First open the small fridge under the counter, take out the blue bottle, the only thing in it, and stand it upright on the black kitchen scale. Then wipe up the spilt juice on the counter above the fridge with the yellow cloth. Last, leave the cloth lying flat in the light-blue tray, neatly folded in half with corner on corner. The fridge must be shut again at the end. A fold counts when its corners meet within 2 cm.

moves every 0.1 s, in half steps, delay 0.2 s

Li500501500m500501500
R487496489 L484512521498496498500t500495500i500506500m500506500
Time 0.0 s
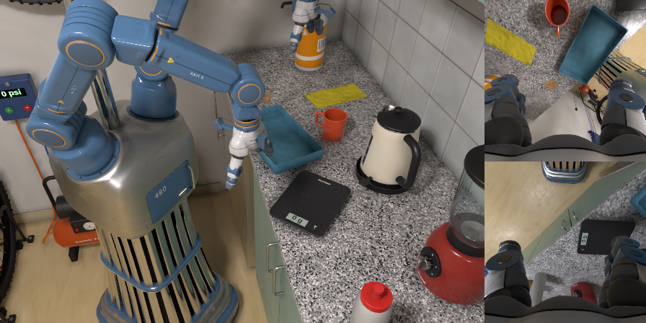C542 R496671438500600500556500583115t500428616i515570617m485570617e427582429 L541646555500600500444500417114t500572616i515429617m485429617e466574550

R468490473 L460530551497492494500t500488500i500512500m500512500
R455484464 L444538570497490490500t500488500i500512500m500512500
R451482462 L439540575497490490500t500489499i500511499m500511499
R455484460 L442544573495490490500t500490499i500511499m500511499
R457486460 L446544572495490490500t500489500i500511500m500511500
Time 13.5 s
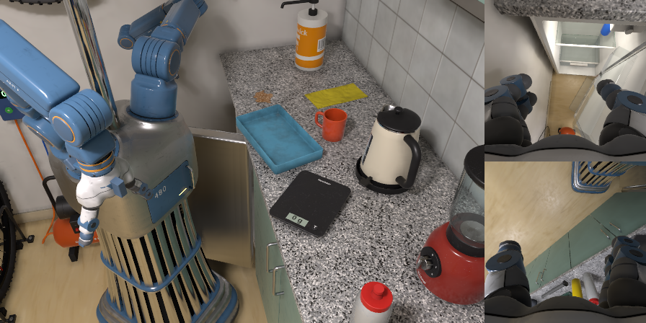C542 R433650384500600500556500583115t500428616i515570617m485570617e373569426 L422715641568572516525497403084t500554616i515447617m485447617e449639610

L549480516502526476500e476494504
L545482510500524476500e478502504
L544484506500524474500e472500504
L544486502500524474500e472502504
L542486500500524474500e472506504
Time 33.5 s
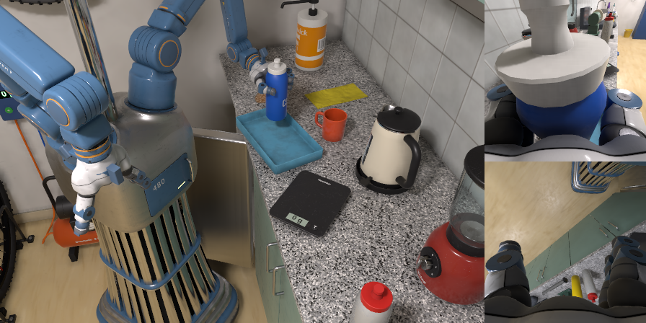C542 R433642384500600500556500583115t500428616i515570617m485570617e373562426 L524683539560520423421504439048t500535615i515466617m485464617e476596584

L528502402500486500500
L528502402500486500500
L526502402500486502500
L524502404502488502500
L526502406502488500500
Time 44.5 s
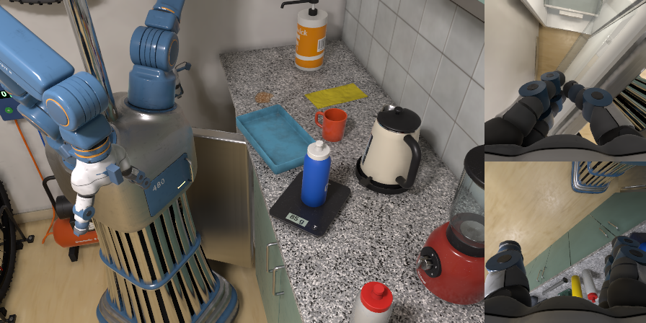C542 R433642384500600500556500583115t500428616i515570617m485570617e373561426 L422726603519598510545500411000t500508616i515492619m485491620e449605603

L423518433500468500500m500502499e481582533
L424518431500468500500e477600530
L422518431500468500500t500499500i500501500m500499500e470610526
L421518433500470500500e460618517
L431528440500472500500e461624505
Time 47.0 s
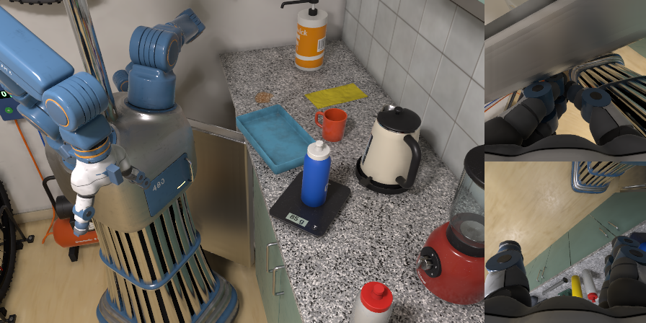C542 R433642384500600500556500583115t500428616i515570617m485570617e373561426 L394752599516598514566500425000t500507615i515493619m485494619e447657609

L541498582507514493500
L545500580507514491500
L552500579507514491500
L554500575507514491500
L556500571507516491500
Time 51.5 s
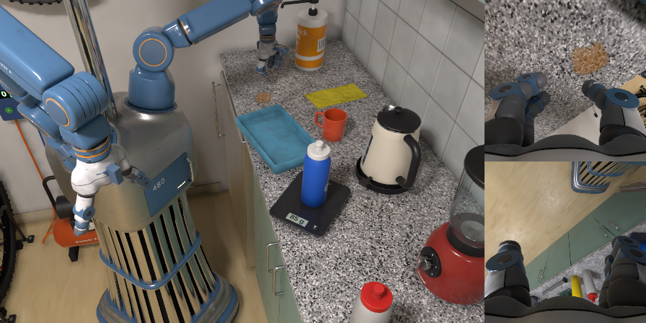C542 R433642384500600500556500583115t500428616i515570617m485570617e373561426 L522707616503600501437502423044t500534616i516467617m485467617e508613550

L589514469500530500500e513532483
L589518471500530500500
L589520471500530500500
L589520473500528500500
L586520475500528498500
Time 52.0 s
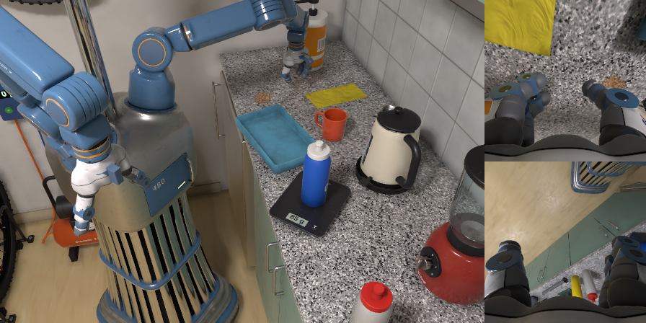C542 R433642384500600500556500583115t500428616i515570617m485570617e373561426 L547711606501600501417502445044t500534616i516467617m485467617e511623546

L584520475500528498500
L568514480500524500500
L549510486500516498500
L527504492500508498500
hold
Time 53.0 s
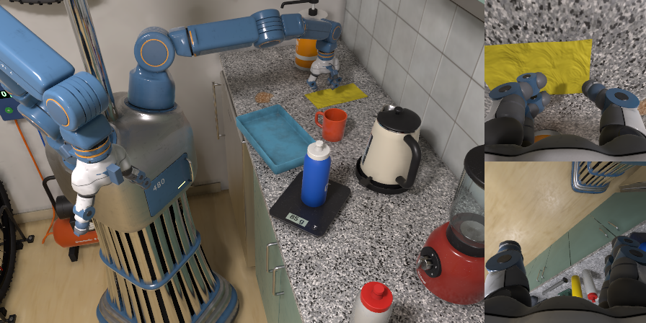C542 R433642384500600500556500583115t500428616i515570617m485570617e373561426 L568716599502600501406502466044t500534616i516467617m485467617e512637551

L498544500
L498542500
L498530498
L500514500
L500508500
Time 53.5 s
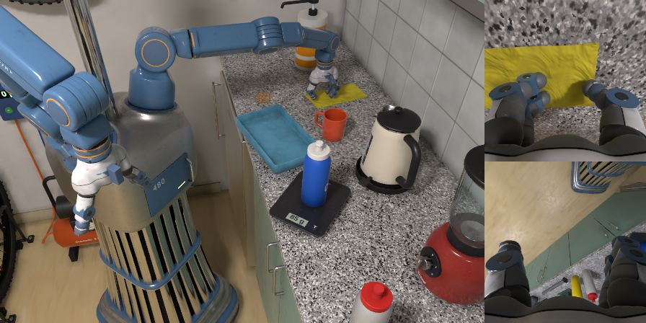C542 R433642384500600500556500583115t500428616i515570617m485570617e373561426 L568727599502600501406502466044t500534616i516467617m485467617e511644553

L498510500
L500510502
Lt500501500
hold
L500510500
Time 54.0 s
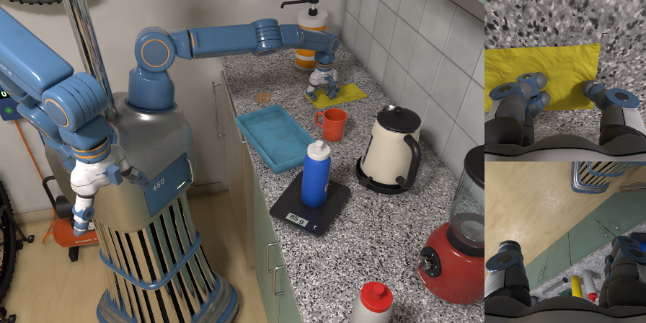C542 R433642384500600500556500583115t500428616i515570617m485570617e373561426 L568727599501600501406502466044t500534616i516467617m485467617e511645554

hold
Lt500501501
hold
hold
Lt500497501i500505500m500505500
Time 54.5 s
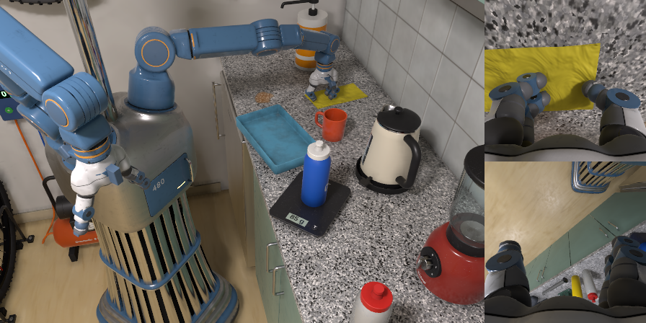C542 R433642384500600500556500583115t500428616i515570617m485570617e373561426 L568727599501600501406501466043t500533615i516467617m485467617e511645554

Lt500496501
L502508502
L502508502t500496500i500505500m500505500
Lt500495500i500505500m500505500
Lt500495500i500505500m500505500
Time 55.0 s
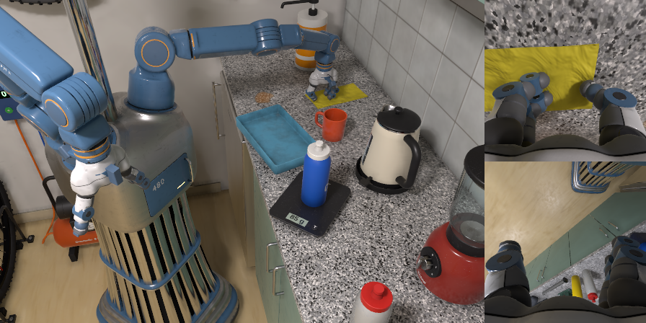C542 R433642384500600500556500583115t500428616i515570617m485570617e373561426 L568727599501600501406501466036t500530616i516472617m485472617e511645554

L502506500i500505500m500505500
Lt500496501i500505500m500505500
Lt500496501i500505500m500505500
L502508500t500496501i500506500m500505500
Lt500495500i500506500m500506500
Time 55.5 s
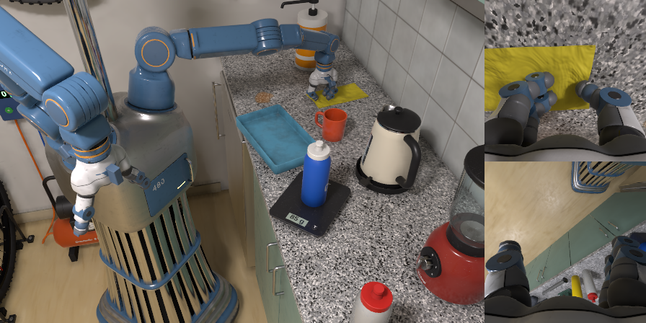C542 R433642384500600500556500583115t500428616i515570617m485570617e373561426 L568727599501600501406502466024t500524616i516477618m485477618e511645554

Lt500495500i500506500m500506500
Lt500496500i500506499m500506499
Lt500496501i500508502m500507502
Lt500497501i500507502m500507502
Lt500497501i500508501m500507501
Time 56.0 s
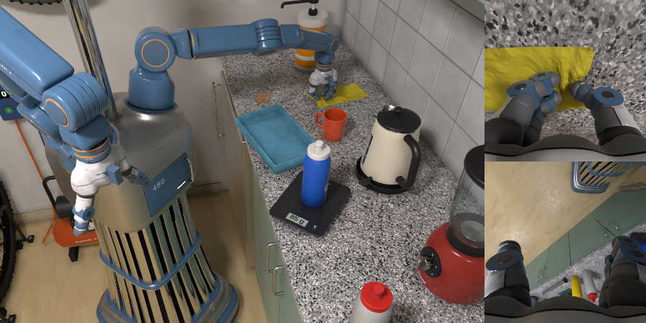C542 R433642384500600500556500583115t500428616i515570617m485570617e373561426 L568727599502600501406502466010t500517615i516485618m485484618e511645554

Lt500495500m500506499
L498508500t500495500i500504499m500505499
Lt500494500i500503499
Lt500494500
Lt500494500
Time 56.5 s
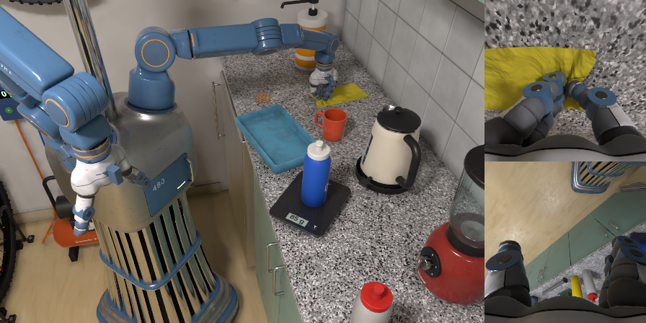C542 R433642384500600500556500583115t500428616i515570617m485570617e373561426 L568727599502600501406503466000t500511616i515493619m485492619e511645553

Lt500495500m500502499
L498508498t500496499i500499500m500501500
L498510498t500492494i500506497m500506497
Lt500488490i500511494m500512494
L500508500t500486488i500513492m500513492
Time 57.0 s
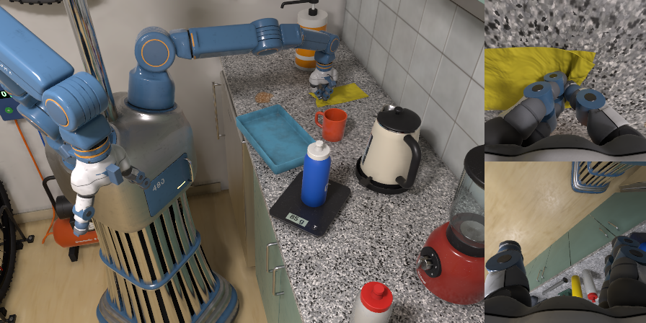C542 R433642384500600500556500583115t500428616i515570617m485570617e373561426 L568727599502600501406503466000t500505616i515493619m485493619e511645553

Lt500486490i500512493
Lm500512492
hold
Lm501512493
Lt500488491
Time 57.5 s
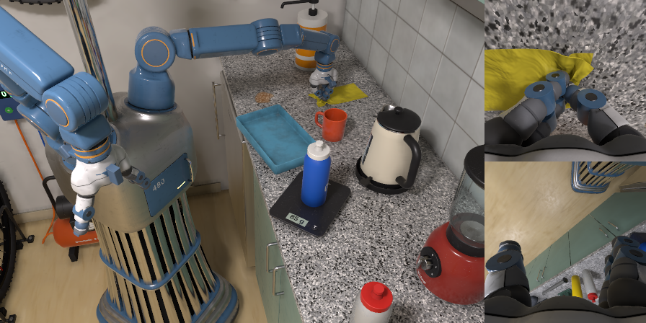C542 R433642384500600500556500583115t500428616i515570617m485570617e373561426 L568727599502600501406503466000t500503615i517497617m484494618e511645553

hold
Li497510494m502513492
Lt500489492
hold
hold
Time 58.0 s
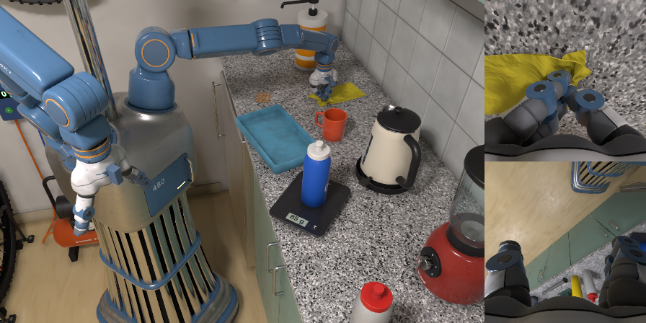C542 R433642384500600500556500583115t500428616i515570617m485570617e373561426 L568727599502600501406502466000t500500613i518499616m482498617e511645553

hold
hold
L500498500
L500492500
L500486498
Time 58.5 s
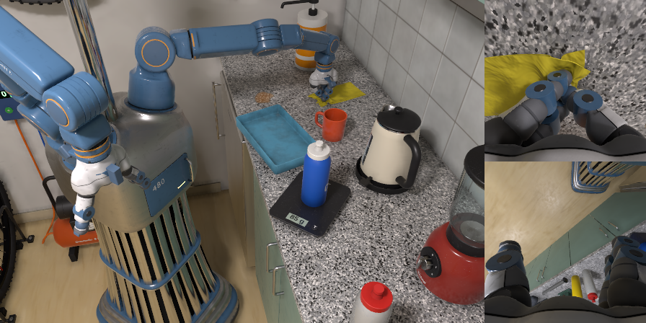C542 R433642384500600500556500583115t500428616i515570617m485570617e373561426 L568727599502600501406502466000t500499613i518499616m481500615e511645554

L498482500
L498480500
L500482500
L500490500
L500496500
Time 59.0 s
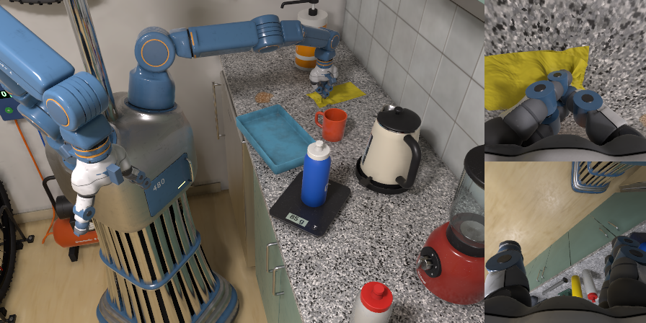C542 R433642384500600500556500583115t500428616i515570617m485570617e373561426 L568723599502600501406502466000t500499613i518500616m481501615e511641552

hold
hold
hold
hold
hold
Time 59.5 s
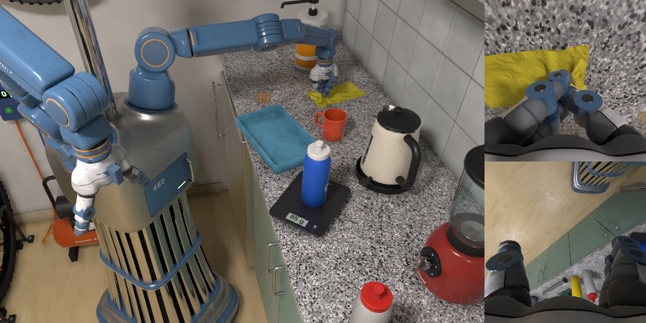C542 R433642384500600500556500583115t500428616i515570617m485570617e373561426 L568722599502600501406502466000t500499613i518500616m481501615e512641552

hold
hold
hold
hold
hold
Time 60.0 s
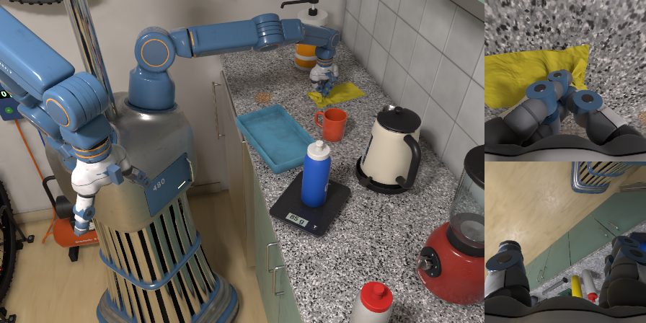C542 R433642384500600500556500583115t500428616i515570617m485570617e373561426 L568722599502600501406502466000t500499613i518500616m481501615e512641552

hold
hold
hold
hold
hold
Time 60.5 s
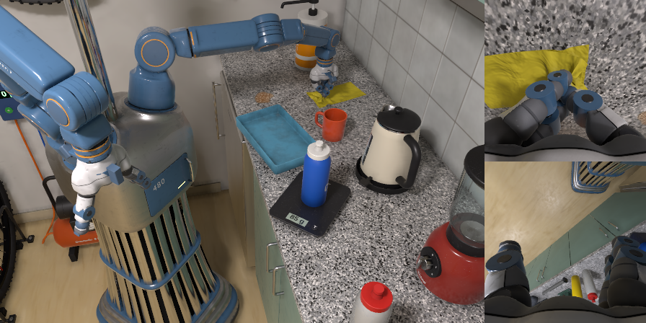C542 R433642384500600500556500583115t500428616i515570617m485570617e373561426 L568722599502600501406502466000t500499613i518500616m481501615e512641552

hold
hold
hold
hold
hold
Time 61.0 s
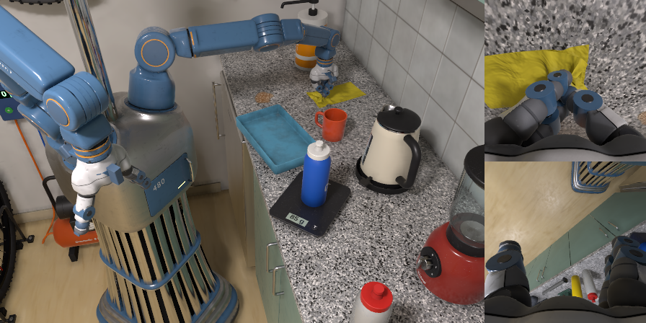C542 R433642384500600500556500583115t500428616i515570617m485570617e373561426 L568722599502600501406502466000t500499613i518500616m481501615e512641552

hold
hold
hold
hold
hold
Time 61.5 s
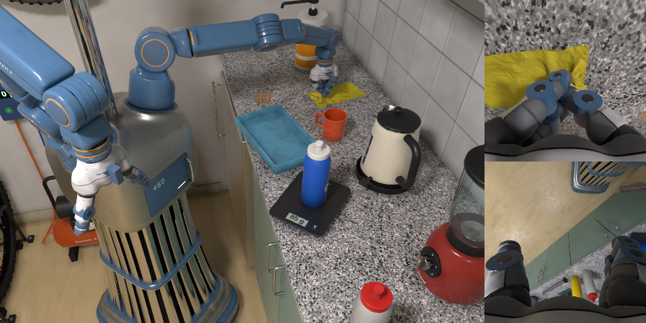C542 R433642384500600500556500583115t500428616i515570617m485570617e373561426 L568722599502600501406502466000t500499613i518500616m481501615e512641552

hold
hold
hold
hold
hold
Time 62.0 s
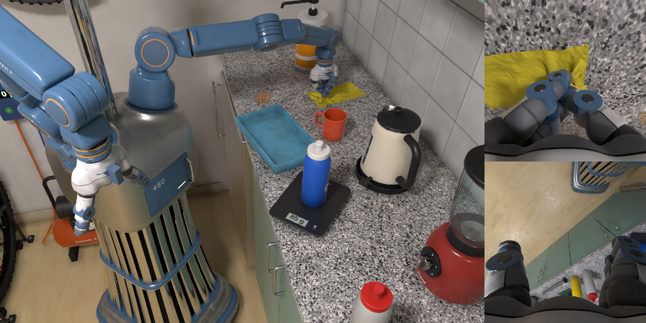C542 R433642384500600500556500583115t500428616i515570617m485570617e373561426 L568722599502600501406502466000t500499613i518500616m481501615e512641552

hold
L500514500
L500526500
L498526502
L500518502
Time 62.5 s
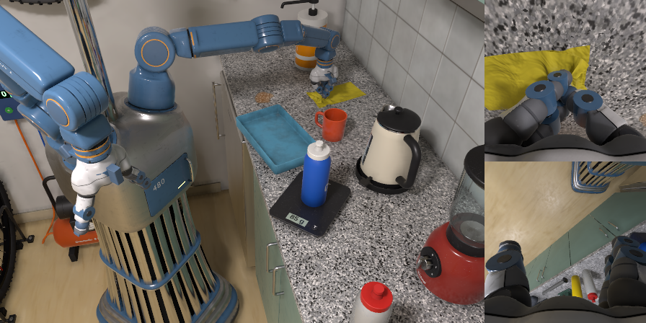C542 R433642384500600500556500583115t500428616i515570617m485570617e373561426 L568725599502600501406502466000t500499613i518500616m481501615e511643553

L500510500
hold
hold
hold
Lt500494495i498505497m502504497
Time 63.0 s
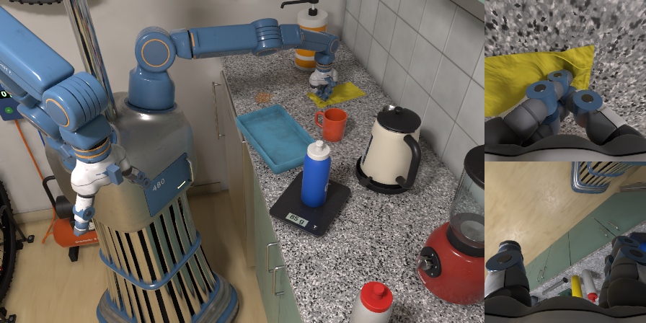C542 R433642384500600500556500583115t500428616i515570617m485570617e373561426 L568728599502600501406502466000t500499613i518500616m481501615e511645554

Lt500507501i498492502m502491502
Lt500523504i498479504m502478504
Lt500531504i498473503m502472503
Lt500531502i497472502m502472502
Lt500527500i497476499m503477500
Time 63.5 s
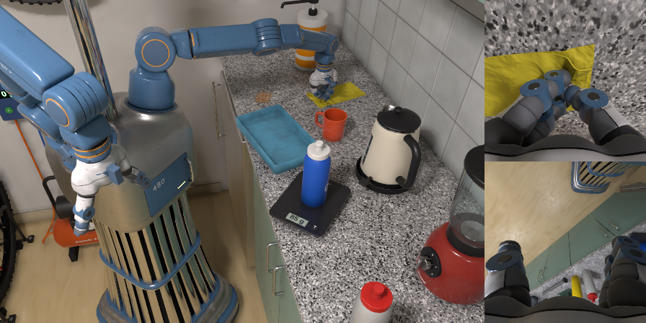C542 R433642384500600500556500583115t500428616i515570617m485570617e373561426 L568727599502600501406502466000t500511614i517491617m482490617e511645554

Lt500522499i497479497m503484499
Lt500517499i498483497m502493500
Lt500512500i499492500m500498501
Lt500501501i501502501m500504500
Lt500490500i501510500m500508498
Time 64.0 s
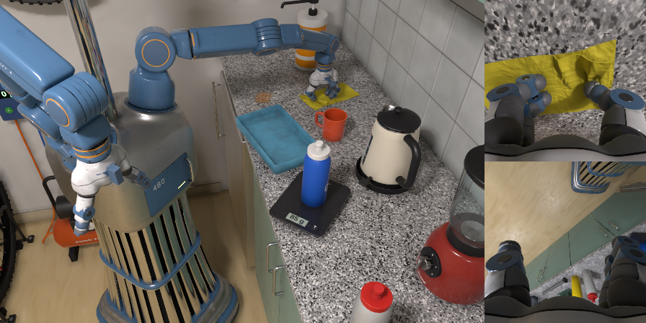C542 R433642384500600500556500583115t500428616i515570617m485570617e373561426 L568728599502600501406502466049t500538613i514464615m485469617e511645554

Lt500483498i501515498m500511496
Lt500484497
Li500509498
Lt500494499i500506499m500504499
Lt500509505i500494503m500491503
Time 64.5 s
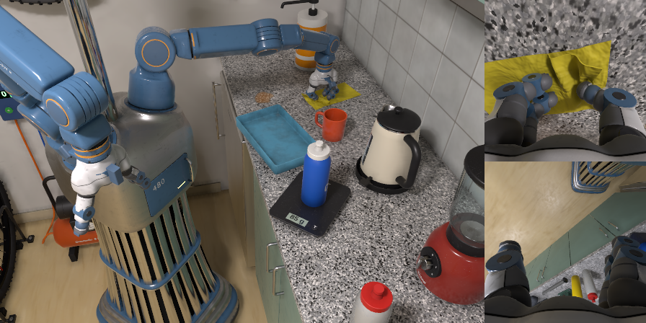C542 R433642384500600500556500583115t500428616i515570617m485570617e373561426 L568728599502600501406502466022t500523611i515477614m485480614e511645554

Lt500513506m500490504
Lt500514506i500492503
L498504500t500513505
hold
Lt500509502
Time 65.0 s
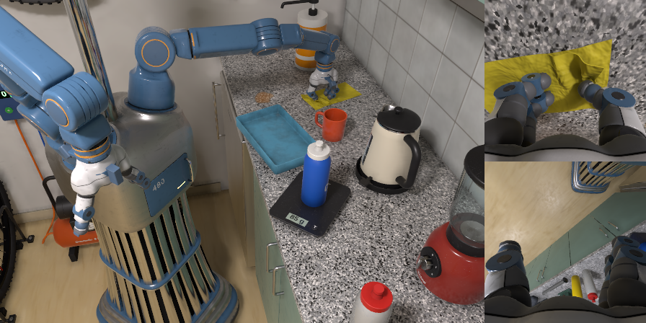C542 R433642384500600500556500583115t500428616i515570617m485570617e373561426 L568727599502600501406502466036t500530616i515472617m485472617e511645554

hold
hold
Lt500504500
Lt500503500
L498506500t500502500
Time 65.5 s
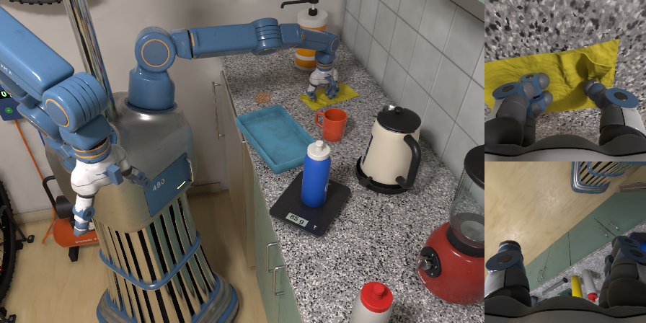C542 R433642384500600500556500583115t500428616i515570617m485570617e373561426 L568727599502600501406502466042t500535617i515471617m485471617e511645554

L498498500t500501500
L498488500500504500500
L494480499498510500500t500499500
L488476499498512502500t500496499
L482478496500514504500
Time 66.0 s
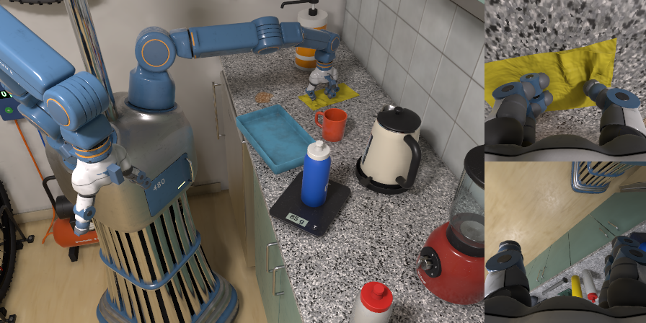C542 R433642384500600500556500583115t500428616i515570617m485570617e373561426 L568725599501600500405501469042t500536617i515471617m485471617e511642553

L484486495500512502500t500496499
hold
hold
hold
hold
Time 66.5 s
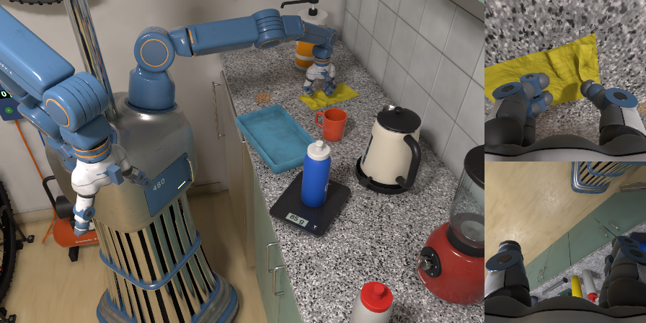C542 R433642384500600500556500583115t500428616i515570617m485570617e373561426 L565722598500600500403500477038t500531616i515471617m485471617e512637550

L496502498500492500500t500496500i500505500m500505500
L489508491500478500500
L487512489500472500500t500496500m500505500
L489514491500474500500t500495500i500505500m500505500
L491516493500482502500i500504500
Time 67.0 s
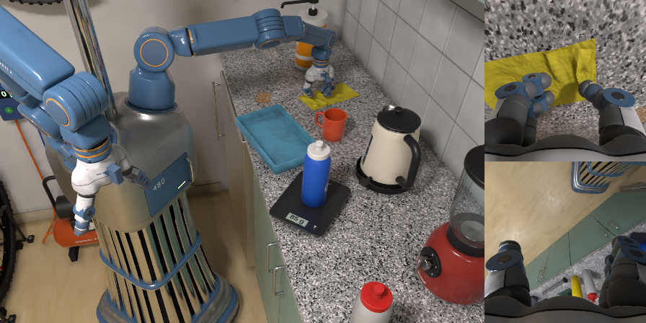C542 R433642384500600500556500583115t500428616i515570617m485570617e373561426 L563723597500600500407500464031t500528616i515474617m485475618e512636548

L496518498500492500500t500499500i500501500m500502500
L498514500t500495498i500505498m500505498
L498510500500500500500t500499500i500501500m500502500
L500508500t500496498i500504498m500504498
L500508500t500494498i500505498m500505498
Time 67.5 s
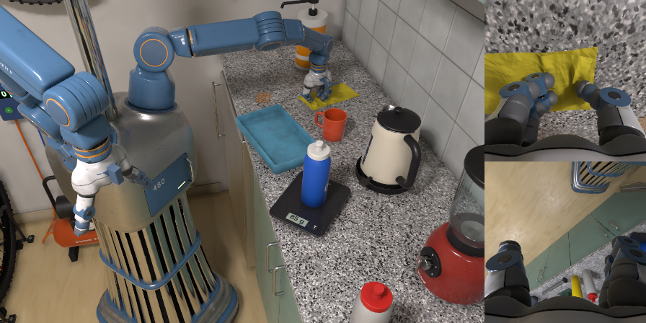C542 R433642384500600500556500583115t500428616i515570617m485570617e373561426 L562727596500600500410500456022t500523615i515479617m485479617e513638548

L500510500t500495498
L500508500i500503499
Lt500499500
Lt500501501i500500501m500500501
Lt500502502i500499501m500499501
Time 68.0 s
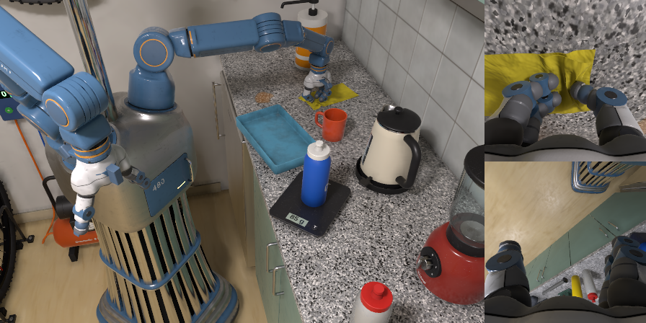C542 R433642384500600500556500583115t500428616i515570617m485570617e373561426 L562728596500600500410500456012t500518613i515483615m485484615e513639548

Lt500503502m500498501
Li500498501
Lt500504502i500497501m500497501
Lt500508503i500492502m500492502
Lt500513503i500488502m500487502
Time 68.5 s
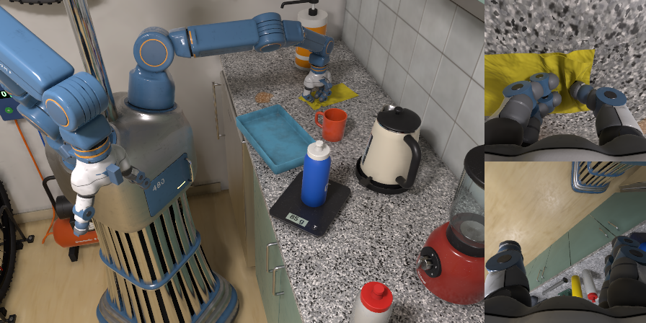C542 R433642384500600500556500583115t500428616i515570617m485570617e373561426 L562728596500600500410500456012t500518613i515482615m485483615e513639548

L498504500t500514503i500487502m500486502
Lt500514502i500488501m500487501
Lt500513502i500490501m500489501
Lt500512501i500491500m500491500
Lt500511501m499492500
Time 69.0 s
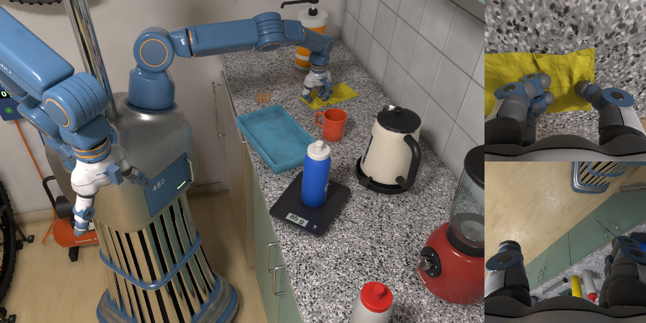C542 R433642384500600500556500583115t500428616i515570617m485570617e373561426 L562727596500600500410500456036t500529615i515470617m485470617e513638548

Lt500509501i500494500
Lt500505501i500497501
Lt500496500i500503500m500503500
Lt500490498i500509499m500509499
Lt500485495i500513497m500513497
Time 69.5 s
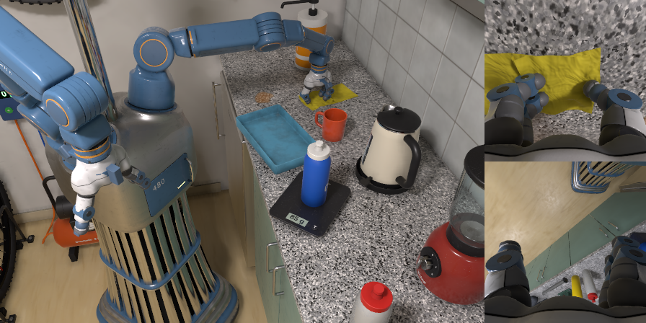C542 R433642384500600500556500583115t500428616i515570617m485570617e373561426 L562727596500600500410500456047t500535615i515466617m484465617e513638548

hold
Lt500492498i500507498m500507498
Lt500499501i500502500m500502500
Lt500502503i500499502m500500502
Lt500504503i500498502m500498502
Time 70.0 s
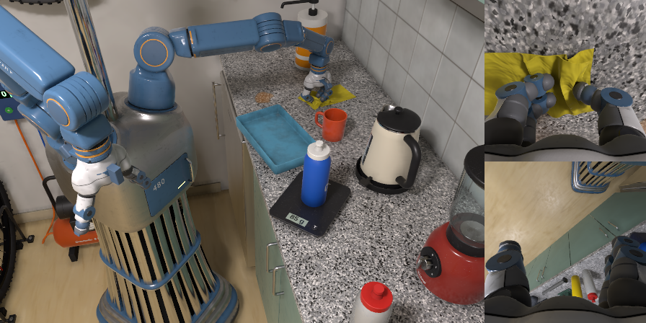C542 R433642384500600500556500583115t500428616i515570617m485570617e373561426 L562728596500600500410500456021t500521611i515477614m484476614e513639548

Lt500504503i500497502
hold
Lt500502502i500499501m500500501
Lt500498500i500503500m500503500
Lt500494497i500506498m500507498
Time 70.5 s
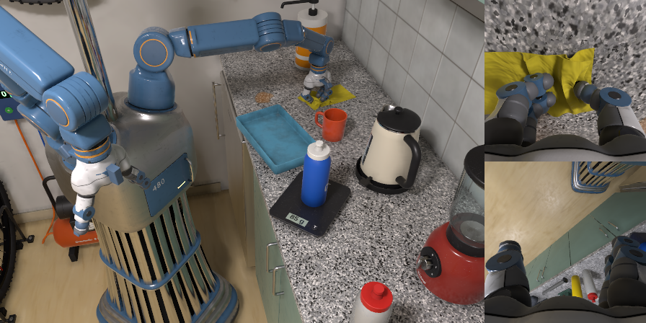C542 R433642384500600500556500583115t500428616i515570617m485570617e373561426 L562728596500600500410500456025t500523614i515476616m484475616e513638548

Lt500493497i500507498
Li500506498m500506498
hold
Lt500497500m500503500
Li500502500m500503500
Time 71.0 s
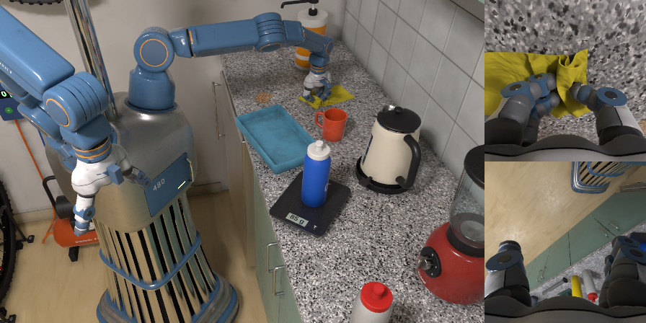C542 R433642384500600500556500583115t500428616i515570617m485570617e373561426 L562728596500600500410500456011t500516611i515483614m484482614e513639548

Li500502500
Lt500498500i500503500m500503500
hold
Lt500498499i500503499m500503499
Lt500498499
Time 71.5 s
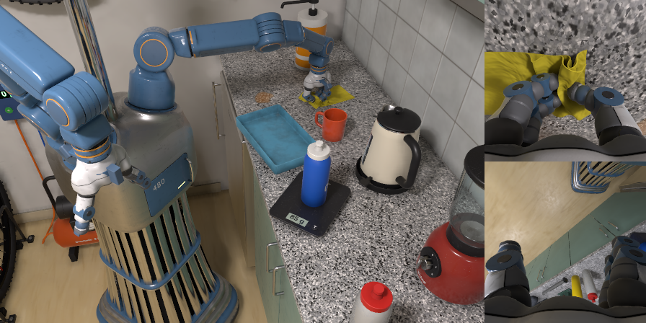C542 R433642384500600500556500583115t500428616i515570617m485570617e373561426 L562728596500600500410500456006t500514611i515485614m484485614e513639548

Li500502499
Lt500498500
hold
hold
L500498500500498500500t500498499i500503499m500502499
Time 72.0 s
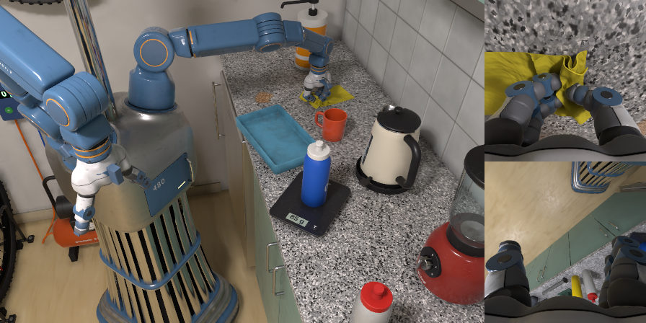C542 R433642384500600500556500583115t500428616i515570617m485570617e373561426 L562728596500600500410500456002t500512611i515486614m484487613e513639548

Lt500497499
L500498500i500504499
L500496500m500502500
L500494500t500498499m500502500
Li499503499m500502500
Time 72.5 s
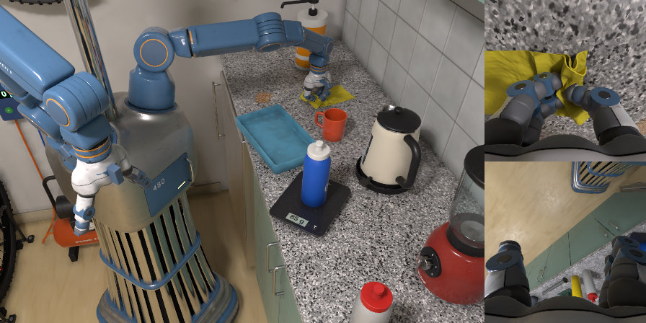C542 R433642384500600500556500583115t500428616i515570617m485570617e373561426 L562728596500600500411500455000t500509610i516489613m484489613e513638548

L500498500m500502499
L500498500t500498500
Lm500502500
L500498500
Lt500498499i500503499
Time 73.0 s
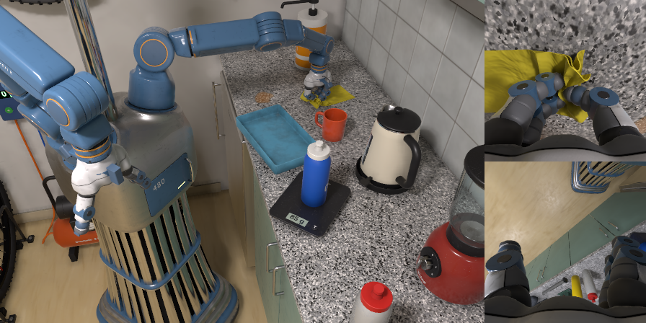C542 R433642384500600500556500583115t500428616i515570617m485570617e373561426 L562727596500600500411500455000t500509610i516490613m484490613e513638548

Lt500497499m500503499
Li500504499
Lt500497498
hold
L494500503t500496498i499504498m501503499
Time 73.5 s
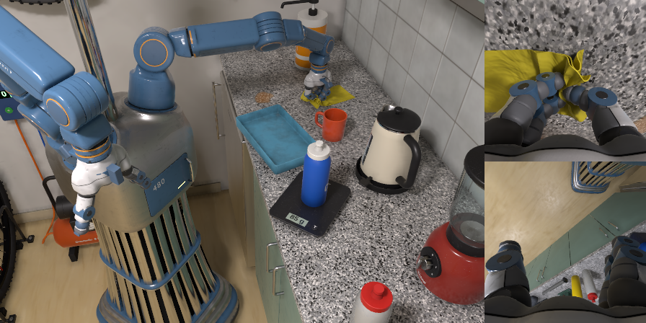C542 R433642384500600500556500583115t500428616i515570617m485570617e373561426 L562727596500600500411500455000t500508611i516491614m484491614e513638548

L472502518500506500500
L451502532500512500500
L441502537500512500500i499505497m500504498
L438504539500512498500t500496497
L440502539500512498500
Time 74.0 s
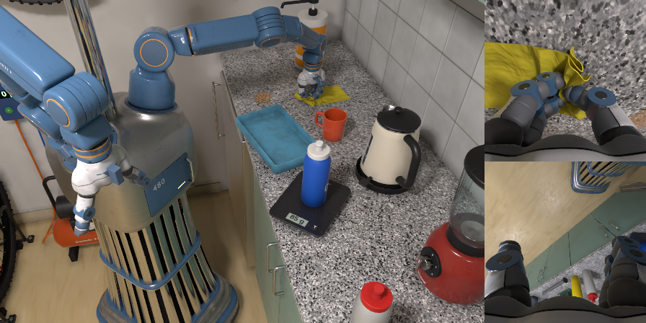C542 R433642384500600500556500583115t500428616i515570617m485570617e373561426 L553728602500600500408500461000t500508612i516491614m484491614e512633550

L441500537500512500500e492484519
L441500537500514500500
L438500539500514500500
L441500537500512498500
L443500533500512498500
